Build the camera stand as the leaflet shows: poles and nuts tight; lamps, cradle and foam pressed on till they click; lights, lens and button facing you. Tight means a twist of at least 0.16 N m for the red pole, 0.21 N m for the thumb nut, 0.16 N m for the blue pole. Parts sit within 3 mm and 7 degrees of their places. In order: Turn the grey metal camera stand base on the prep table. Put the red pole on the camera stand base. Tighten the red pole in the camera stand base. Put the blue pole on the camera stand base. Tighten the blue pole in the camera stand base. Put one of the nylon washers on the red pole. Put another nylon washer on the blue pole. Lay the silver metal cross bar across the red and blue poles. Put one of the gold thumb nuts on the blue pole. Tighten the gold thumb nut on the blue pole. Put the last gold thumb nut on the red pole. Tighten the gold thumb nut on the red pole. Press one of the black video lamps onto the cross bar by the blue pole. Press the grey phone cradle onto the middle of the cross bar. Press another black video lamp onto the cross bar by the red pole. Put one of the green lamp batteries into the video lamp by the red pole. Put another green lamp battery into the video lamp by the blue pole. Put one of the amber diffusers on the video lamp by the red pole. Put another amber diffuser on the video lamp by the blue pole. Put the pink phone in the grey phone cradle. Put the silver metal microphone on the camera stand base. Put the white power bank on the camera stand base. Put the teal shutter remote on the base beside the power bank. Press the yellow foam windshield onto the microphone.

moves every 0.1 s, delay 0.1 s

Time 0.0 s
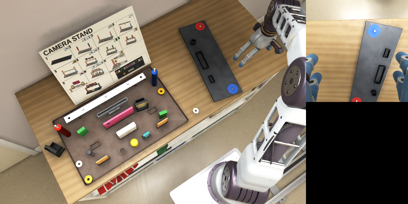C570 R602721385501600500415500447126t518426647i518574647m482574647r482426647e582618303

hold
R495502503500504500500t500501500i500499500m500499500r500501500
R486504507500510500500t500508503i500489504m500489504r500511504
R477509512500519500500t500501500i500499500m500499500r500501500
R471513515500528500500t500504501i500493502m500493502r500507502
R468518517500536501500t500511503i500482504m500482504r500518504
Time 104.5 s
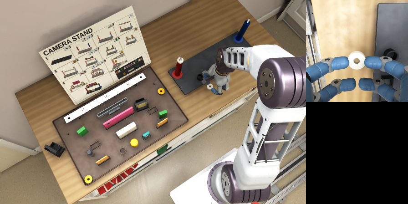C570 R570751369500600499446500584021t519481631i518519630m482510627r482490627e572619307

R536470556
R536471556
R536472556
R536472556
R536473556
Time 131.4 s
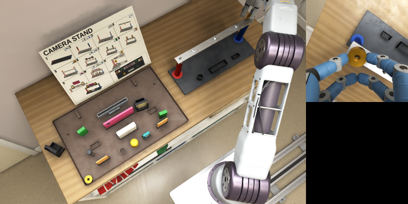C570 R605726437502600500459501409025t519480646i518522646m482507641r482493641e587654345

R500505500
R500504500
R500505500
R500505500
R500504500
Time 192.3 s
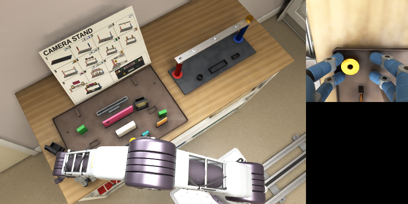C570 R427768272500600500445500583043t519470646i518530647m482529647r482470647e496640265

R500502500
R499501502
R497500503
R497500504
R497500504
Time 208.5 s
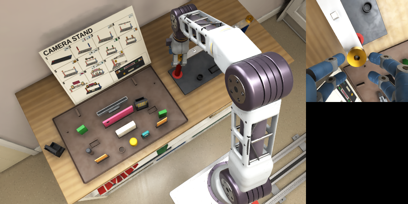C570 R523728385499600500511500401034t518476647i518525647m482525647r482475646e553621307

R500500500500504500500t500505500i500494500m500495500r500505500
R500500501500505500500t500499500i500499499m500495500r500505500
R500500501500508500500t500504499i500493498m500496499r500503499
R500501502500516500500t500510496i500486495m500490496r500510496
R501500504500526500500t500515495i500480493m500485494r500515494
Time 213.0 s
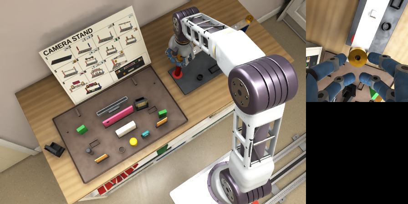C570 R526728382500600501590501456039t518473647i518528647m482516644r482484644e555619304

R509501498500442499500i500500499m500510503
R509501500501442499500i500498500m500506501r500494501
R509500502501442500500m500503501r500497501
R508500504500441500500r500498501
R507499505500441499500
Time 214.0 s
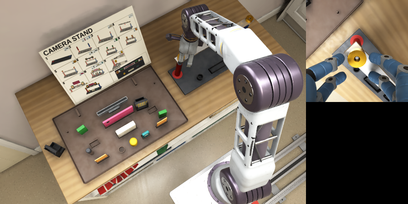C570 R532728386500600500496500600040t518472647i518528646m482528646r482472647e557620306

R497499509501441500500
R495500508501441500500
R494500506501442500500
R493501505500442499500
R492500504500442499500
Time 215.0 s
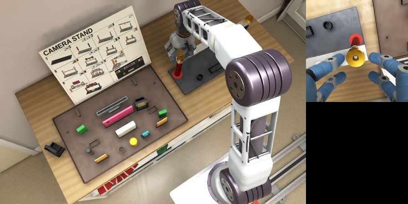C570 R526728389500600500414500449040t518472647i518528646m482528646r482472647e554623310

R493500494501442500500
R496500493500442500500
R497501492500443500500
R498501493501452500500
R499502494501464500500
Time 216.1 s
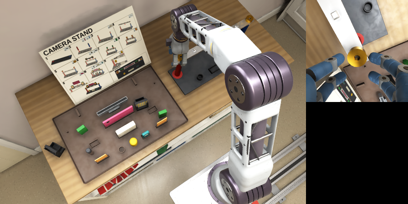C570 R523729385499600500513500401040t518472647i518528646m482528646r482473647e553621307

R500500500500504500500t500511500i500490500m500490500r500510500
R500500500500504500500t500504500i500496500m500496500r500505500
R500500501500505500500t500498500i500495500m500495500r500505500
R500500501500508500500t500504498i500496499m500497499r500503499
R500501502500516500500t500511497i500490497m500490497r500510497
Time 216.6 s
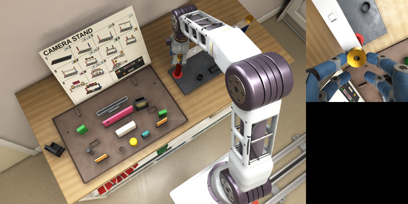C570 R524728385499600501505501400029t518477647i518522647m482519646r482481647e553621307

R500500504500526500500t500516495i500484494m500485494r500515494
R501500506499541500500t500516495i500481493m500485494r500515494
R503500507499553500500t500515495m500491496
R505500507499560500500t500514495r500504498
R507500506500562500500m500496499
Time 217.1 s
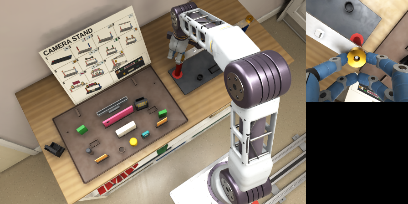C570 R524729388500600501443500418025t518479647i518521646m482507642r482494642e553623309

R508500504500562501500
R509500502499562501500
R509500500499562501500
R509500499499562500500
R508500496499562500500
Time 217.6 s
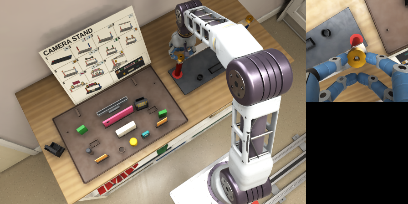C570 R529729390500600501401500513025t518479647i518521646m482506642r482494642e555623310

R507500494499562501500
R506500493500562501500
R505500492500562501500
R502500491499562501500
R500500490499562501500
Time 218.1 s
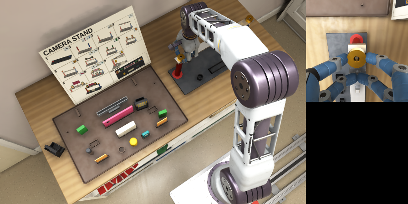C570 R533729387500600501466499594025t518479647i518521646m482506642r482494642e557621307

R498500490500562500500
R496500490500561500500
R494500492500561501500
R493500493499562501500
R492500494499562501500
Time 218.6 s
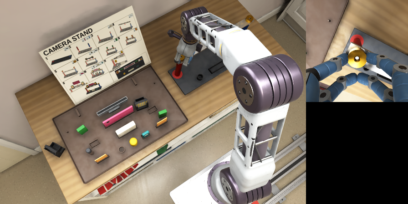C570 R531729382500600501568500574025t518480647i518521646m482506642r482494642e557619304

R491500496500562500500
R490500498500562500500
R489500500499561500500
R490500502499561501500
R491500504500560501500
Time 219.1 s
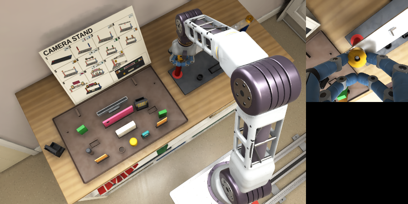C570 R527729381500600500597500474025t518480646i518522647m482506642r482494642e555620304

R494500504500551500500
R496500504500539500500i499481493
R497500502500522500500i499481493
Ri499481493
R500500500i499481493
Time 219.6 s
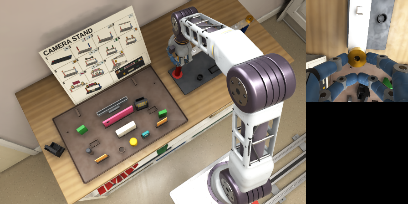C570 R524729383500600501558500419025t518480647i518521646m482506642r482494642e554620305

Ri499481493
Rt500510497i499485495m500497499r500503499
R500500500500502500500t500503499i500495499m500499500r500501500
R500500500500503500500t500499500i500501500m500501500r500499500
R500500500500501500500
R500500499500496500500i500501500m500501500r500499500
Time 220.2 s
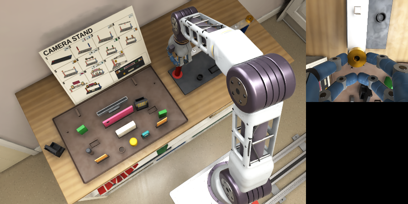C570 R524729383500600501556500417028t518478647i518523647m482507643r482493642e554620305

R501499498500487500500t500499500i500501500m500501500r500499500
R502498497500477500500t500497500i500503500m500503500r500497500
R505498497500462500500t500493500i500506500m500511502r500489502
R507499496500449500500i500506500m500516503r500484503
R508500497500443500500t500497499i500503499m500515503r500485503
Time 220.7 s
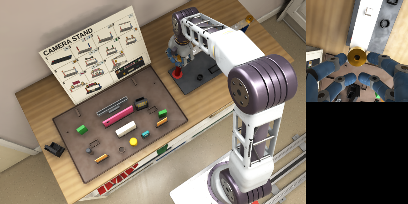C570 R526728382500600501585500448038t518473647i518527647m482513643r482487643e555619304

R509500498501442500500i500501500m500510503r500490503
R509500500501442500500t500501500i500499500m500506502r500494502
R509499502501442499500m500503501r500497501
R508500504500442499500
R507500505500442499500r500499500
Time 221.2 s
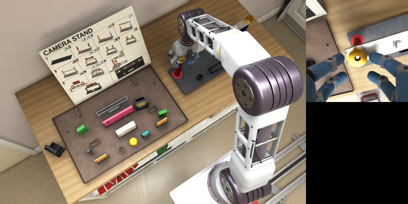C570 R530728382500600501589500546040t518472647i518528647m482527647r482473647e557619303

R505500507500442500500
R504500508501441500500
R503500508501441500500
R501500508500442499500
R499500509500442499500
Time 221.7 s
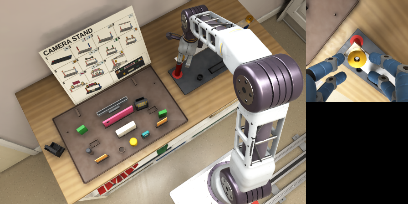C570 R532728385500600501506499600040t518472647i518528647m482527647r482473647e557620306

R497501509501442500500
R496500507501442500500
R494500507500442500500
R493500505500441499500
R492500504501442499500
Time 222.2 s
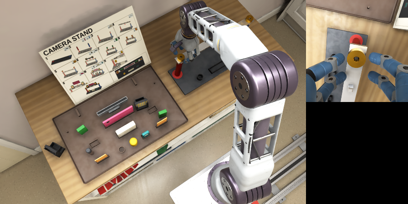C570 R530728389500600500418500557040t518472647i518528647m482527647r482473647e556622309

R491499502501442500500
R491500501500442500500
R492501498500442500500
R492500496501442500500
R493500495501442500500
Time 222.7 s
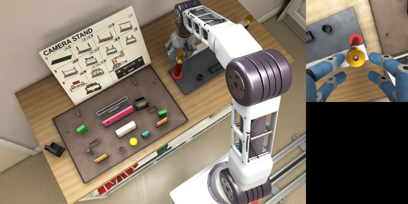C570 R526728389500600500409500458040t518472647i518528647m482527647r482473647e554623309

R494500494501441499500
R496500493500442499500
R497500492500444500500
R498501493500452500500
R499502494501463500500
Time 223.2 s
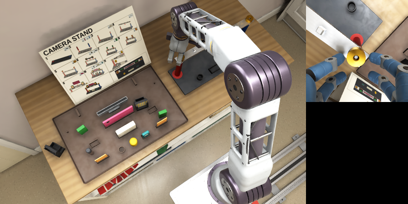C570 R524728386500600500487500401040t518472647i518528647m482527647r482473647e553622307

R500502496501479500500
hold
hold
hold
R500500501500502500500t500504500i500497500m500496500r500504500
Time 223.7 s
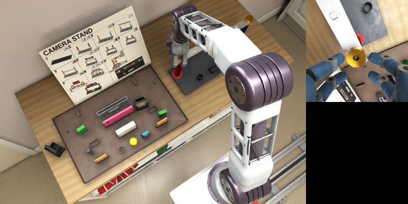C570 R524729385500600501513501401040t518472647i518528647m482527647r482473647e553621307

R499500502500503500500t500507500i500493500m500492500r500507500
R499500502500504500500t500510500i500490500m500495500r500510500
R500500501500504500500t500505500i500495500m500494500r500505500
R500500500500505500500t500501500i500499500m500498500
R500500501499508500500t500505498i500492498m500492498r500506498
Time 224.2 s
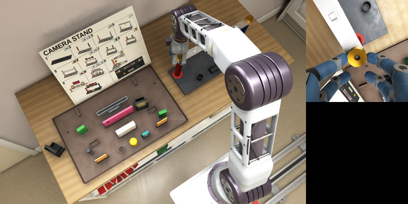C570 R523729385500600501506501400028t518478647i518523647m482520647r482481647e553621307

R500500502499516500500t500511496i500485495m500487495r500513495
R501500504500526500500t500514495i500480493m500483493r500517493
R502500506500541500500r500512495
R503500507499553500500t500515495i500480493m500492497r500507497
R505500507499560500500
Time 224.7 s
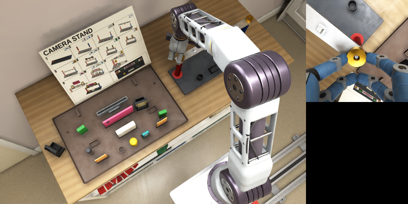C570 R524729388500600500452500412025t518479647i518521647m482506642r482494642e553622309

R507500506500562500500i500481493
R508500504500562501500
R509500503499562501500
R509500500499562501500
R509500498499562500500
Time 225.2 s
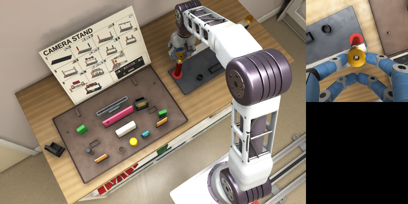C570 R528729390500600501400500502025t518479647i518520647m482506642r482494642e555623310

R508500496499562500500
R507500494499562501500
R506500492500562501500
R504500491500562501500
R501500491499562501500
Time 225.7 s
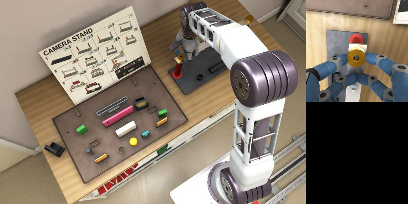C570 R532729388500600501456499590025t517479647i518521647m482506642r482494642e557621308

R499500490499562501500
R497500490500561501500
R495500491500561500500
R493500492500562500500
R492500493500562501500i499481492
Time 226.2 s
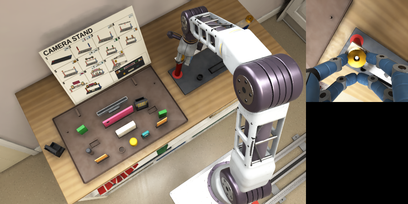C570 R532729383501600500559500580025t517480647i518521647m482506642r482494642e557619305

R490500495500562501500i499480492
R490500497500562501500i499480492
R489500499500562501500t501514495i498480493
R489500501500561501500i498480493
R490500503499561500500i498480493
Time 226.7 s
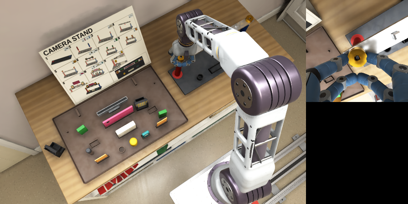C570 R527729381500600501599500484025t518481647i518522647m482506642r482494642e555619304

R491500505499560500500i498479493
R493500505500551500500i498480492
R495500505500539500500i498480492
R498500503500522501500i498480492
Ri498480493
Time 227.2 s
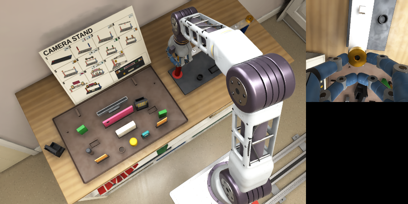C570 R524729383500600500559500419025t518481647i518522647m482506642r482494642e554621306

Ri498480493
R500500500i498480493
Rt501511496i498484495m500496499r500504499
R500500500500501499500t500504499i499495499m500499500r500501500
R500500501500503499500t500499500i500501500m500501500r500499500
R500500501500501500500
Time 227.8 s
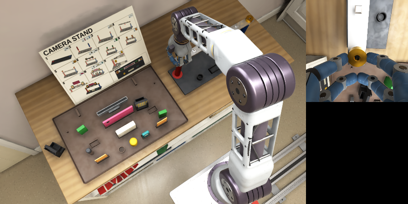C570 R524729383500600500557500418027t518479647i518523647m482507643r482493643e554621306

R500500500500497500500t500499500
R501499498500487500500i500500499m500501500r500499500
R503498497500475500500t500497500i500502500m500503500r500497500
R505497496501460500500t500494500i500507500m500511502r500489502
R507499496501447500500t500494499i500507500m500516503r500485503
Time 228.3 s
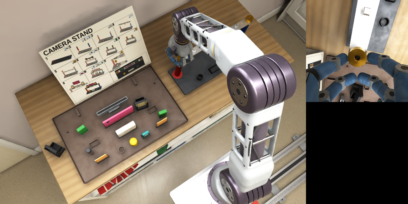C570 R525728382500600501580500441034t518476647i518526647m482510643r482489643e554620305

R508500497500441500500i500504500m500515503r500485503
R509501498500440499500m500511503
R509500500501440500500i500498500r500494502
R509500502501439500500m500503501
R509500505500439500500i500498500m500502500r500498501
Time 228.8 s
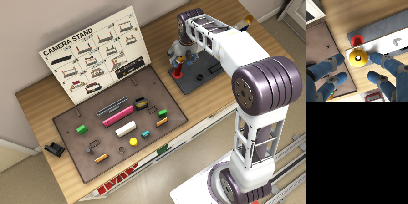C570 R530728382499600501591500541041t518472646i518529647m482526647r482473646e557619303

R507500506500439499500
R506500507501440499500
R504500508501440500500
R502500509500440500500
R500500509500439499500
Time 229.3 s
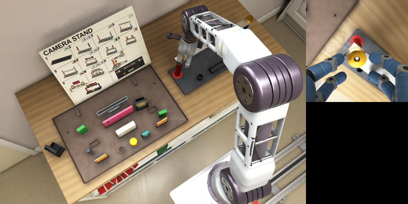C570 R532728385499600500508500600040t518472646i518528647m482528647r482473647e557620306

R498500509501439499500
R496500508501440500500
R494500508500440500500
R493500506500439500500
R492500504501439500500
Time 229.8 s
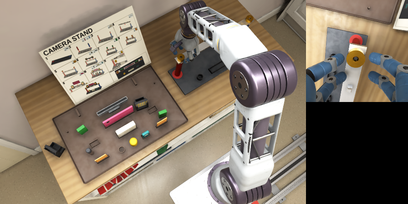C570 R530728389500600500416500554040t518472646i518528647m482528647r482473647e556622309

R492499503501440500500
R491500501501440499500
R491501499501439499500
R491500497501439500500
R492500495500440500500
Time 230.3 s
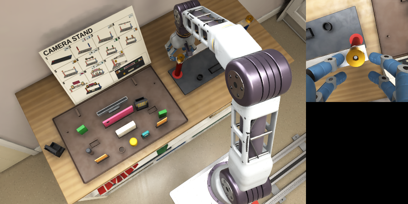C570 R526728390500600501412500452040t518472646i518528647m482528647r482473647e554623310

R494500493500440499500
R495500493501441499500
R497501494501450500500
R498502495500462500500
R499501496500479500500
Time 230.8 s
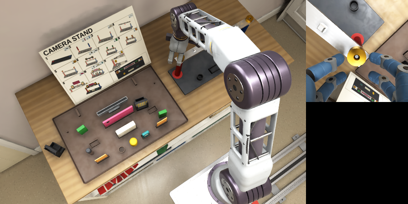C570 R523729386500600501485501401040t518472646i518528647m482528647r482473647e553622308

R500500498
R500500500500499500500
hold
R500500500t500501500i500498500m500498500r500502500
R501500500500502500500t500504500i500495500m500495500r500506500
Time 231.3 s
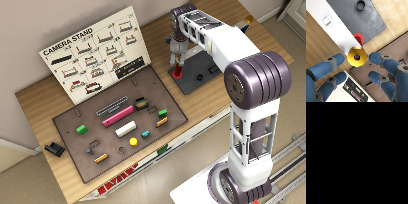C570 R523729386500600501492501400040t518472646i518528647m482528647r482473647e553622308

R501500500500503500500t500508500i500491500m500492500r500509500
R500500501500504500500t500510500i500495500m500495500r500505500
R500500501500504500500t500504500i500495500m500495500r500505500
R500500501500505500500t500499500i500500499m500495500r500504500
R500500501500508500500t500504498i500491497m500494498r500507498
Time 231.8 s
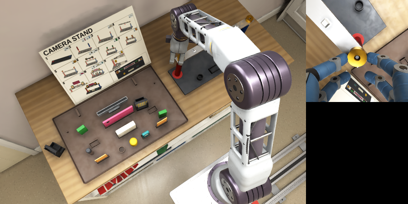C570 R524729386500600501486501401029t518478647i518523647m482519647r482482647e553622308

R500500502500515500500t500510497i500485495m500489496r500512495
R501500504500524500500t500515495i500480493m500485493r500516493
R503500505499537500500t501512496i500484495m500490496r500510496
R504500506499548501500t501507498i500490498m500501501r500499501
R505500506500554501500t501506498i500492498m500506502r500494502
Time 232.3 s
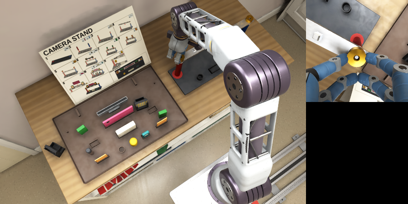C570 R524729389500600500439500421026t518479646i518521646m482508642r482494642e553623309

R507500505500556500500t500507498i500490497m500503501r500497501
R508501504499557500500t500509497i500488496m500499500r500501500
R508501502499557500500t500511496i500486495m500496498r500504498
R508500500499556501500t500507498i500492498m500502501r500498501
R508500498500556501500t500508497i500491497m500501500r500498500
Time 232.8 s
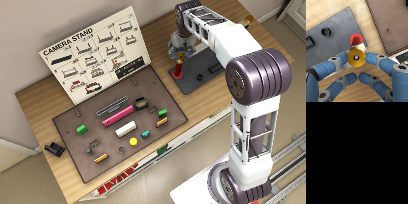C570 R528729390500600500400500509026t518478647i518520646m482509643r482493642e555623310

R508500496500556500500t500510497i500489496m500500501r500499500
R507500495499556500500t500511497i500487496m500497499r500503499
R505500494499556501500t501512496i500485495m500495498r500505498
R504500493500555501500t501513495i500483494m500494497r500506497
R502500493500547500500t501514495m500495498r500505498
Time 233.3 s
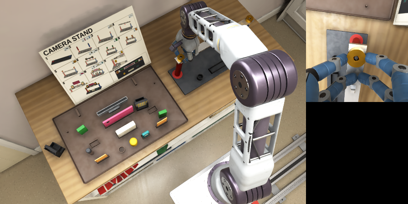C570 R532729388500600500452499588026t518479646i518520646m482508642r482494642e557621308

R501500495500535500500
R499500497500520500500
hold
hold
hold
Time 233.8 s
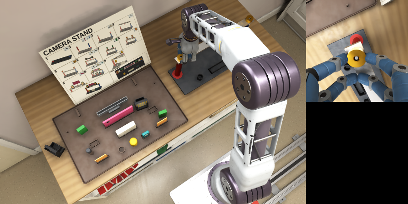C570 R533729386500600500484500599026t518479646i518520646m482507642r482494642e557621307

R499500500500503501500t500521492i500472488m500487493r500513493
R499500499500508501500t500529486i500462479m500476485r500523485
R498499497500523500500i500461479r500524485
R498499494500537500500t501530485i500459478m500475485r500525485
R497499494500540500500t501530485i500459477
R497499495500535501500r500524485
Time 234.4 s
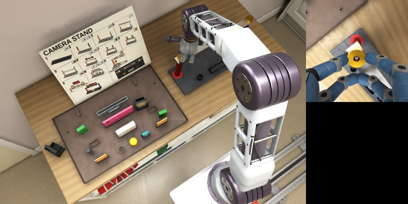C570 R533729385500600500521500598024t517480646i518520646m482506641r482496641e557620306

R497500496500531501500
R497499497500530500500
R496499497500529500500
R496500497500528500500
R497500498500523501500
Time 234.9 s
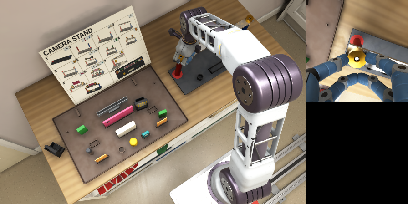C570 R531729383500600501568500573024t517480646i518520646m482506642r482496641e557619304

R498499499500516500500
R500500500500497500500
hold
hold
R500500500
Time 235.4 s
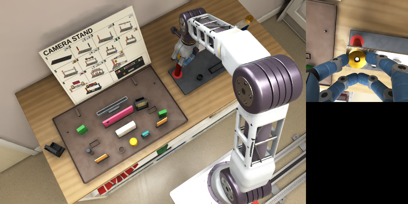C570 R531729382500600501574500567026t517480646i518521647m482507642r482496642e557619304

hold
Rt501521491i499469486m500482490r500518490
Rt500506498i500490497m500494497r500506497
Rt500499500i500500501m500500501r500500501
Ri500501500m500501500r500499500
Rt500499500
Ri500500499m500500499r500500499
Rt500497500i500502500m500502500r500498500
Rt501492500i500506500m500511502r500488502
Rt501491500i500508499m500516503r500482503
Rt501495500i500505499m500516503r500482503
Rt501500500i500501500m500511502r500488503
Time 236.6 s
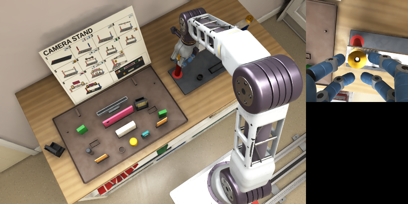C570 R531729382500600501574500567043t518470646i518529646m482519645r482482644e557619304

Rr500493501
Rt500502500m500503501r500497501
Ri500499500r500498500
hold
hold
R499491500t500498500i500502500m500503500r500497500
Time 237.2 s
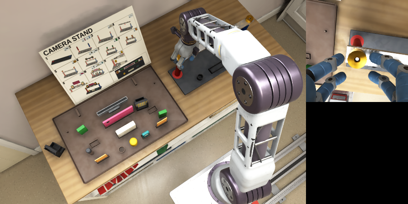C570 R531729382500600501574500567041t518472646i518529647m482528647r482472646e557619304

R497482498500498500500t500494500i500505500m500506500r500494500
R486477489500491500500t500493500i500507500m500508500r500492500
R473480480500483500500
R460489470500472500500t500497500
R453501465499464500500
